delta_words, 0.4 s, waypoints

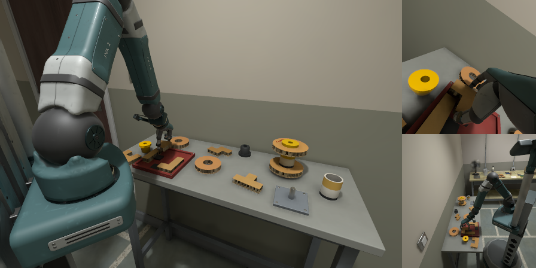R -176 380 801, -16 98 8, 42 0 91, 43, tips 15 7 124, 15 87 125, 6 43 67. Base. Camera 439, 0 38 92, 100 1 0

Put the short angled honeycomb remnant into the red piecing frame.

R right 1 down 7 away 1 tipnear 1 close 15t500505500i500495500m500500500 B500500500
